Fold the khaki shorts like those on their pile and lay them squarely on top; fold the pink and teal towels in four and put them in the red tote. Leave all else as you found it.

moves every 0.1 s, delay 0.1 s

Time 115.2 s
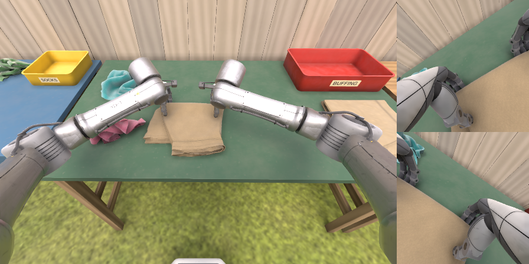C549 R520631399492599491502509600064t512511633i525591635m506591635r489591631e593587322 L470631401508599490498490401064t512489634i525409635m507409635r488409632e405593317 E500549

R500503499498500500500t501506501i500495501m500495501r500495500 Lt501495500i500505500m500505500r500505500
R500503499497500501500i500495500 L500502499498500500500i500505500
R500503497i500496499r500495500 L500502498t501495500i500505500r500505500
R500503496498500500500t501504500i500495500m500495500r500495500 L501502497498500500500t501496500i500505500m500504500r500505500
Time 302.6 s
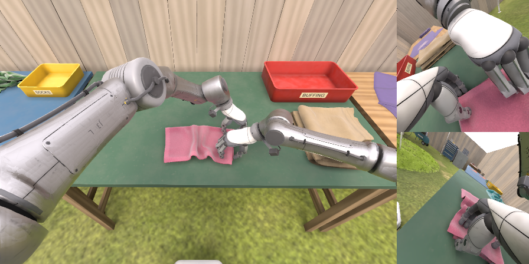C549 R533653354488599502402488516034t514525634i525576635m507576635r489575631e628589294 L539653382489599502402488516035t514475634i525424635m506423635r489423631e469558333 E500549

Rt500506499 L498502498
Rt500501500i500498500m500498500r500497500
Li500498501
R500501499500500500500t500504499i500496499m500497499 L498502498500500501500t501495499i500502500m500503500r500502500
R500501499500500502500t501516496i499490498m500494499r500499500 L499502498500500503500t501493499i500504500m500504500r500504500
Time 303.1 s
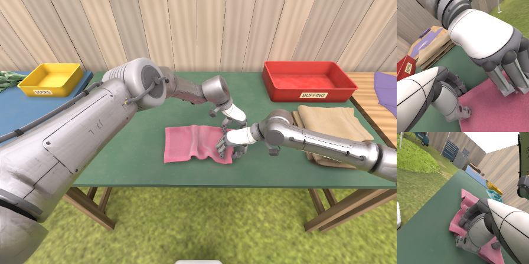C549 R533653354488599502402488516026t515531633i525573635m507574635r489570631e628590294 L539653382489599502402488516035t514475635i525424635m506423635r489423631e469558333 E500549

R499500500501500503500t502527490i499484495m500491497r500499500 L498503498501500504500i500505500m500504500r500504500
R499501500501500502500t502524491i499486496m500491498r500498500 L497503498501500503500m500504500r500504500
R497501500500500502500t501517493i499489496m500493498r500496500 L495502499500500503500t501497500i500505500m500504500r500504500
R496501500500500502500t500515494i499489497m499494499 L494502499500500503500t500497500i500505500m500505500r500504500
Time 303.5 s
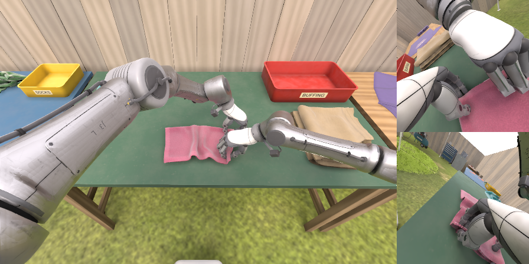C549 R532654354484599503403484516003t518546630i524565633m507566633r489568631e628591293 L538653382485599502403484516024t515468634i525428635m506429635r489428631e471558333 E500549

R496500500501500502500t501516493i499488496m499494499r500497500 L494501499501500504500t500497500i500505500m500505500r500504500
R496500499501500503500t501517493i498486496m499493499r500497500 L495501499501500504500t500497500i500505500m500505500r500504500
R497501499500500503500t501518492m500493498 L496501498501500504500t501497500i500505500m500505500r500504500
R497501499500500504500t501518492i498485495m500492498r500497500 L496501498501500504500t501497500i500504500m500505500r500504500
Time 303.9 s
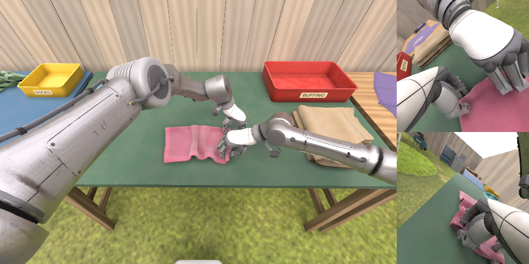C549 R531654354480598503403480516002t518546630i524565634m506564634r489564631e628591292 L537653382480598503403480516014t516465634i525434635m506435635r489433631e472556332 E500549

R496501500501500504500t501520491i499484494r500497500 L495501499501500505500t501496500i500504500m500505500r500504500
R496501500501500505500t501520491m500492497 L495501499501500506500i500504500m500505500r500504500
R497501499501500506500t502520491i498484494m500492497 L496501499501500507500t501496500i500504500m500505500r500504500
R497501499501500508500t502520491r500499500 L497501498501500508500t501495500i500505500m500506500r500504500
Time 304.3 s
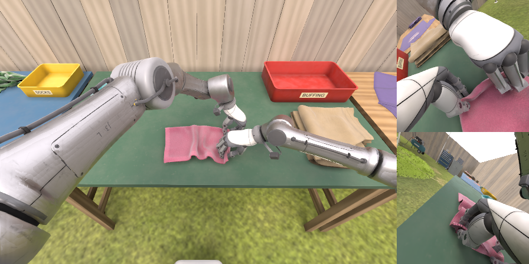C549 R530654354473596505405472516001t518546631i525564635m507564634r489561631e629593291 L536653383472596504405472516008t516463635i525439635m506440636r489438631e476556331 E500549

R497501499501500508500t502520491 L496501498502500508500t501494500i500505500m500506500r499505500
R497501499501500508500t502521491i498483494m499491497r500498500 L496502499502500508500t501495499i500505500m500507499r499505500
R497501499501500506500t502521490 L496502499501500507500t501497499i500506500m500507499r500505500
Rt502521490m500490496 L496501498r500505500
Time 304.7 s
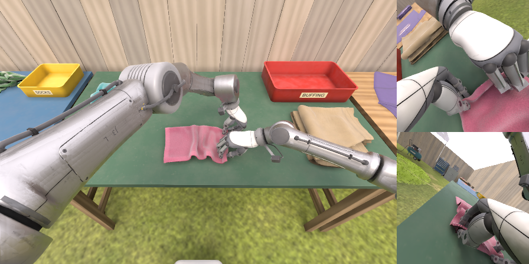C549 R529654354462592506409462515001t518547631i525564635m506564635r489560632e629597288 L535653383462592506409462515004t516465636i525443636m507445637r488443631e479559329 E500549

R499501500500500501500t502522490i497482493r500498500 L497500498t502482495i498506497m500505497r500505500
Rt502522490 Lt504469489i497511494m499508495r500504500
Rt502522490m499489496 Lt505459482i496517491m499511493
Rt502522490 Lt505461483
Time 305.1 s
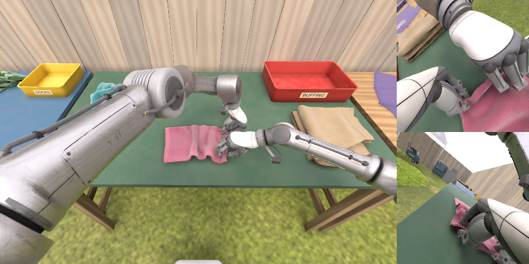C549 R529654355461592506409461515001t518547631i524565635m507564635r489559632e629597287 L535653383461592506409461515002t516463635i525444635m507445637r488447632e480559329 E500549

Rt502522489 Lt505462483
Rt502523489i498481492r500498499 Lt505463483
Rt502523489 L498500498t505463483
R499499499500500499500t502523489 L498498498t505463483
R499494499500499498500t502523489 L498494498500500499500t505463483
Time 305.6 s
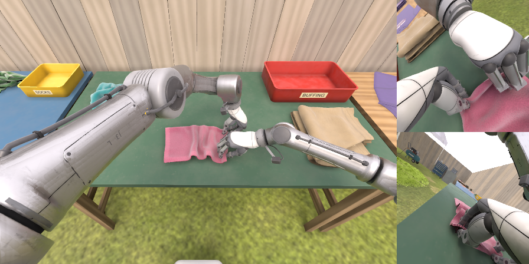C549 R529654355462592506409461515001t518547631i525564635m506564636r489559632e629597287 L535653383461592506409460515001t516461635i522444635m508445637r489447632e480559329 E500549

R500488499500499497500t502523489 L497487499500499497500t505463483e490494505
R500481499500499496500t502523489 L497480499500498495500t505463483e484488508
R500474499499498495500t502523489 L495474499499497494500t505463483e481484509
R499470499499497494500t502523489 L495470498499497494500t505463483e478484509
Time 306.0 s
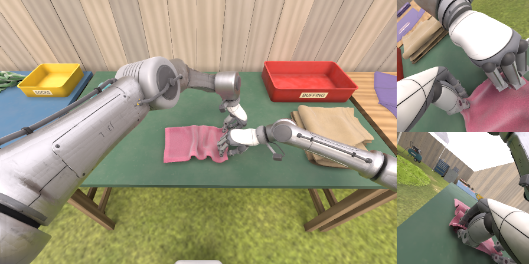C549 R530647354467594505407466513001t518547631i525564635m506564636r489559632e630591290 L534647383466594505407466513001t517461635i522443636m508445637r489448632e473552332 E500549

R498467500499497494500t502523489 L494468500499497494500t505463483e475486507
R496467500499497495500t502523489 L493468500499498494500t505463483e476487507
R495467500499497495500t502523489 L491468500499498494500t505463483i499520491e476484505
R492468500500498495500t502523489 L489468500499498495500t505463483e477482503
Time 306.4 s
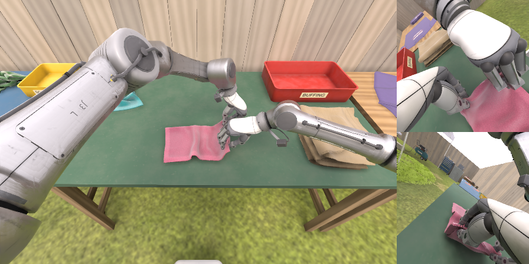C549 R529635355473596503404473510001t518547632i525564635m506563636r489558632e631582295 L533635383473596503404473511001t517461635i522443636m508445637r489448632e462542335 E500549

R490468500500498495500t502523489 L487468500499497495500t505464483
R489469500499498495500t502523489 L486469500499498495500t505463483
R488470500499498495500t502523489 L485470500499498495500t505463483
R486471501500498495500t502523489 L484470501499498495500t505463483
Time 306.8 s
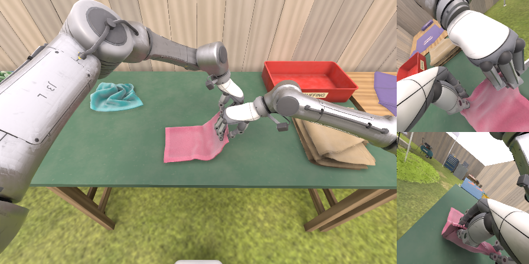C549 R526621355481598501402481507001t518546632i525564635m506563636r489558631e629575302 L527620383481598502402481507000t517460635i522443636m508444637r489448632e452533336 E500549

R485472501500497494500t502523489 L483471501500498494500t505463483
R485472500500498494500t502524489m500489495 L481473500500498494500t505464483
R483473500500498494500t502524489 L480473500499498494500t505464483
R480474501500498493500t502524489r500499500 L479474500499498493500t505464483
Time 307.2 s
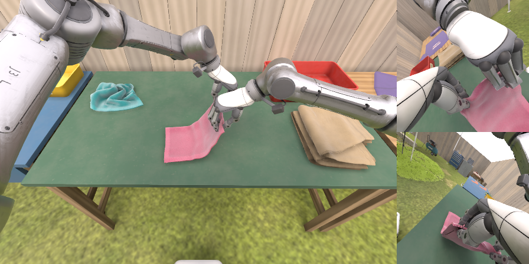C549 R521611356489599501401489505001t518547632i525564635m507563636r489558631e623567309 L521610384489599501401488505000t517460635i522443636m508444637r489448632e440526335 E500549

R479476501500498493500t502524488i497481492r500498500 L478476500499498493500t505464483
R479478501500499495500t502524488 L478480501500499494500t505464483
R482483500500499496500t502524488 L482483500500499496500t505464483
R487488500500499497500t502524488 L487488499499499497500t505464483
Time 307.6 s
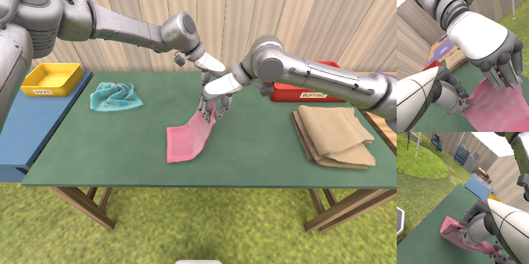C549 R513601357497600500400497502001t518546632i523564635m507563636r489557632e615561317 L513601385498600501400498503000t517460635i522443636m508444637r489448632e428523333 E500549

R492492499500500498500t502524488 L492492499t505464483
R496496499500500499500t502524488 L496496499500500499500t505464483
Rt502524488 Lt505464483
Rt502524488 Lt505464483
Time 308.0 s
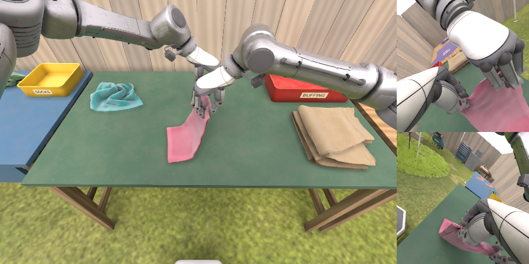C549 R510599357500600500400500502001t518546632i523564635m507563636r489557632e612559319 L511598385500600500400500502000t517460635i522443636m508444637r489448632e425523332 E500549

Rt502524488 Lt505464483
Rt502524488 Lt505464483
Rt502524488 Lt505464483
Rt502524488 Lt505464483
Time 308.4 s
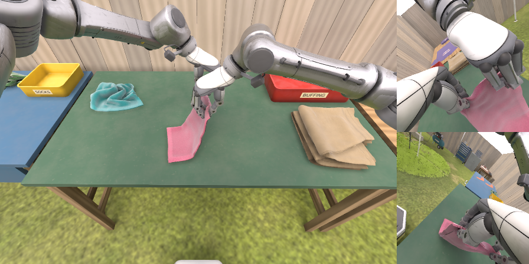C549 R510599357500600500400500502001t518546632i523564635m507563636r489557632e612559319 L511598385500600500400500502000t517460635i522443636m508444637r489448632e425523332 E500549

Rt502524488 Lt505464483
Rt502524488 Lt505464483
Rt502524488 Lt505464483
Rt502524488 Lt505464483
Rt502524488 Lt505464483
Rt502524488 Lt505464483
R502501500t502524488 L501501500500499500500t505464483
R507505503500499500500t502524488 L504505503500498500500t505464483
R512510507500498500500t502524488 L507511507500498500500t505464483
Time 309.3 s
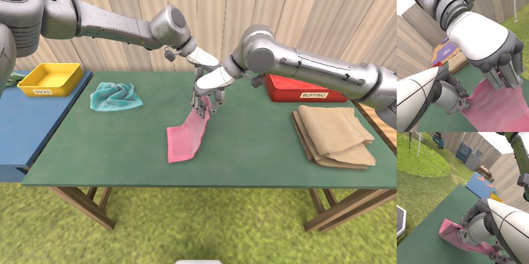C549 R511599357500600500400500501001t518546632i523564635m507563636r489557632e613560319 L511599385500600500400500501000t517460635i522443636m508444637r489448632e426524333 E500549

R515516511500497500500t502524488 L508517511500497500500t505464483
R515520512500496500500t502524488 L507521512500495500500t505464483
R512523511500495500500t502524488 L505524510501494500500t505464483
R506524507501495499500t502524488e496508501 L501525507501495499500t505464483
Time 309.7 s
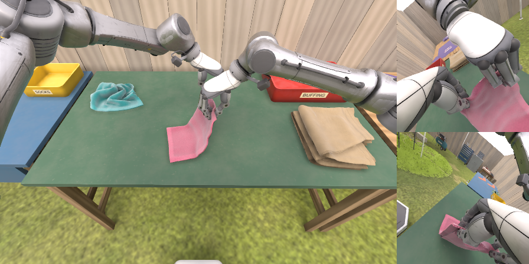C549 R517607362500600500400500496001t518546632i523564635m507563636r489557632e614564317 L514607390500600499400500496000t517460635i522443636m508444637r489448632e431530335 E500549

R498524502501495497500t502524488m499489495e491508504 L496524503501495497500t505464483
R488523498501496495500t502524488 L487523498501495495500t505464483
R476522496501496494500t502524488 L475522496501496494500t505464483
R469520495501497492500t502524488 L468521495501497493500t505464483
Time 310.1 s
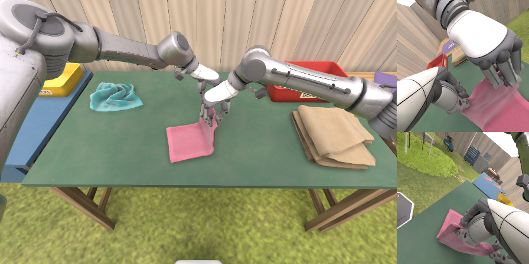C549 R515618363504600500401504490001t518546632i523564635m507563636r489557632e608568320 L511618391504600500401504489000t517460635i522443636m508444637r489448632e424539335 E500549

R467519494501498491500t502524488 L467519494502498491500t505464483
R468517494502499491500t502524488 L468518494502499490500t505464483
R469516494502500490500t502524488 L468517494501499490500t505464483
R469516494502500490500t502525488 L469517494501500490500t505464483
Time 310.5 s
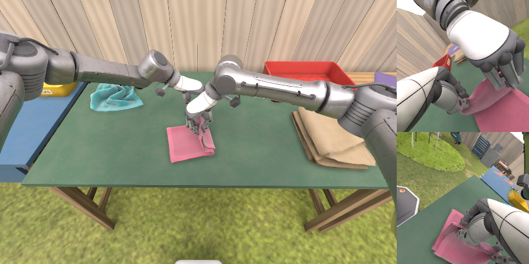C549 R501627361519598502403519487001t518546632i523563635m507562636r489557632e594569327 L497627389519598503403519486000t517460635i522442636m508444637r489448632e407551330 E500549

R470518494502500490500t502525488 L470518494501500490500t505464483
R471519494502500491500t502525488i499481493 L471519494502500490500t505464483
R473520495502500491500t503525487m499489495 L473521495502500490500t505464483
R474521495502500491500t503525487 L474523495501500490500t505465483
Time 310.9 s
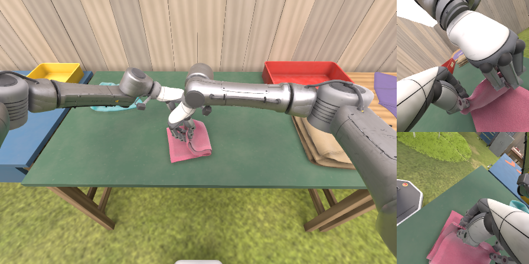C549 R491634360532595504406532487001t518546633i523563635m507562635r489557632e577571331 L487634388531595505406532487000t517459635i522442636m508444637r489448632e395566322 E500549

R476524495502500491500t503526487i499481492 L476525495501500491500t504465483
R479524495502500492500t503526487 L479525496501500492500t504465483
R483522496502500494500t503527487r500499500 L484523496501500493500t504465483
R488519497502499495500t503527487 L488519497501500495500t504465483
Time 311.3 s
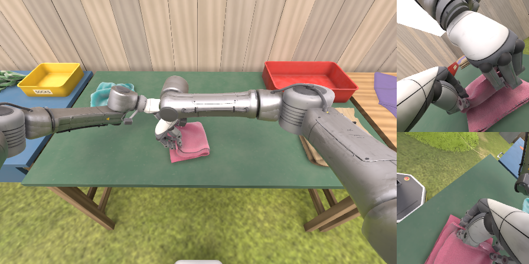C549 R481644359544590505411544488001t518545633i523562635m506562635r489557632e561575332 L477644387543590506411544488000t517459635i522442636m508444637r489448632e392579315 E500549

R493515498501499497500t503527487e481504498 L493515497501500497500t504465483m497514493
R496509498t503527487 L497509498t504465483
R499503498500500500500t503527487 L499504498500499499500t504465484
Rt503527487 Lt504465484
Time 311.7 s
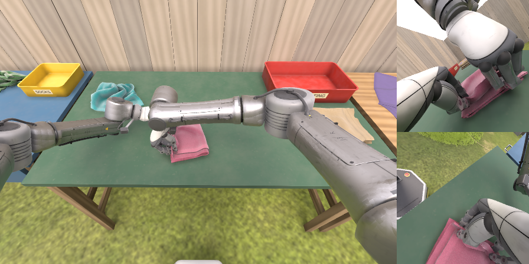C549 R478650358548588506413548488001t518545633i523562635m506562635r489556632e556576331 L474650386548588507413548488000t517459635i522442636m504444637r489449631e392584313 E500549

Rt503527487 Lt504465484
Rt503527487 Lt504465484
Rt503527487 L501500500500500501500t504465483
Rt503527487 Lt504465483
R502500499t503527487 Lt504465483
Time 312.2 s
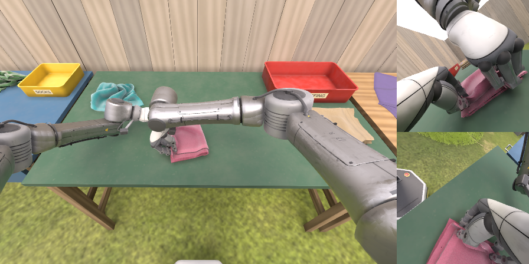C549 R478650358547588506413548488001t518545633i523562635m506562635r489556632e556576331 L474650386548588507413548488000t517459635i522442636m504444637r489449631e392584313 E500549

R503500499t503527487 Lt504465483
Rt503527487 Lt504465483
Rt503527487 Lt504465483
Rt503527487 Lt504465483
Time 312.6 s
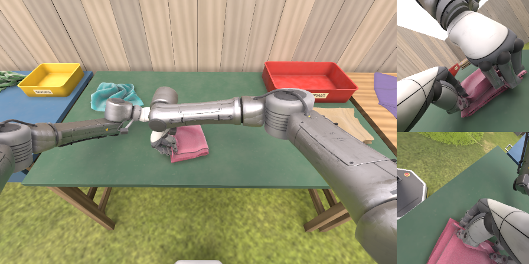C549 R479650358547588506413548488001t518545633i523562635m506562635r489556632e557576331 L474650386548588507413548488000t517459635i522442636m504444637r489449631e392584313 E500549

Rt503527487 Lt504465483
R501499498500499501500t502520491i500486495m500493497r500503500 L502500498500499501500t503473488i500516493m502509494r500496501
R502500496500498502500t499503498i501498498m500502499r500508500 L504501496500498502500t500492495i502501497m502495498r500489501
R502500496500499504500t498487501i501508500m500509500r500510500 L504501496499499505500t498509499i502490499m502484500r500484501
R502499497499500507500t497484501i501510500m500510500r500513500 L503500496499500507500t498513500i501487499m501488499r500480501
R501498498499500508500t497483502i501510501m500509501 L502498498499500509500t497515501i500486500m501488499r500485499
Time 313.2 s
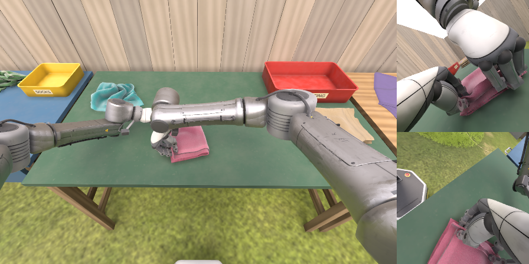C549 R479650357544590507411544486011t517540633i524566635m506567635r489564632e561577331 L475651386544590507411544486009t517461633i524437635m506434636r489437632e391582314 E500549

R501499499499500509500t498491501i500505500m500504500r500507500 L501498499499500510500i500489500m501492498r500489498
R499499499499500509500t500498500r500503500 L499498499498500509500i500495500r500496499
R498499499499500509500 L497498498498500508500t499504500i500501500m500499500r500501500
R497499498499500508500 L497498498499500508500t500496500i500501500m500499501r500501501
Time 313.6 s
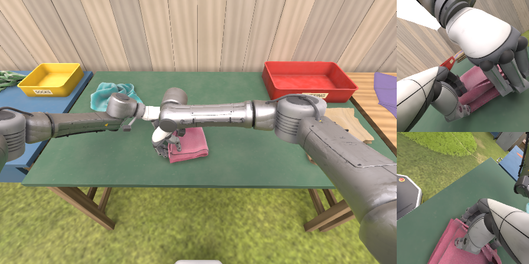C549 R477650357530595505406531486028t515528634i524573635m506573635r489573632e566581330 L474651385530595504406531485032t515473634i525424635m507424634r489425631e391574317 E500549

R497499498499500507500t500501500i500500501 L496499498499500508500t501487498i500504499m499502500r500504501
R496499498499500506500 L495498498499500507500t502477494i499509498m499505499
R494500499499500506500i500501500 L494497498499500505500t502475492i499512497m499507498
R492500498499500504500t500505499i500498499m500498500r500496500 L492498498499500504500t501485495i499508498
